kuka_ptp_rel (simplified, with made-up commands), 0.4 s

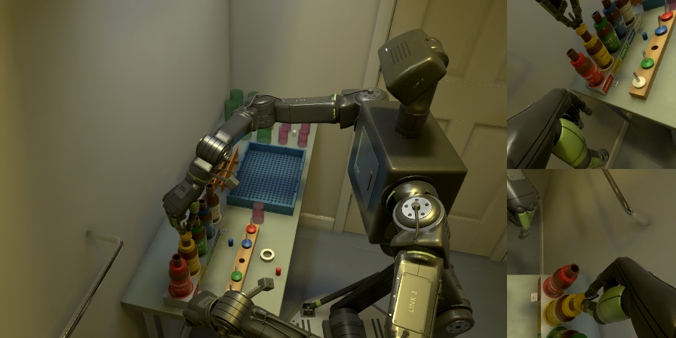R joints 80 15 -75 85 -120 68 -150, 552 59 203, 2 1 -100, 77 64 2, 0, tips 16 37 124, 16 54 125, 6 45 62, -10 43 56, -22 42 51. L joints 64 69 -71 102 93 -52 -22, 475 280 122, -1 0 -100, -65 76 1, 41, tips 15 -8 124, 15 -85 125, 6 -44 75, -10 -40 66, -21 -39 59. Torso joints 436. Base. Camera 410 800 1021, -3 -77 -64, -100 2 2

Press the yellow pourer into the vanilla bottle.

R: PTP_REL {A1 -1.54, A2 -0.16, A3 -1.00, A4 -0.93, A5 -1.13, A6 -1.81, A7 -0.22}
R: SET_thumb({thumb_x -1.9, thumb_y 0.7, thumb_z -0.4})
L: PTP_REL {A1 0.02, A2 -0.43, A3 -0.01, A4 -0.74, A5 0.22, A6 -0.16, A7 -0.39}
L: GRIP(40.5)
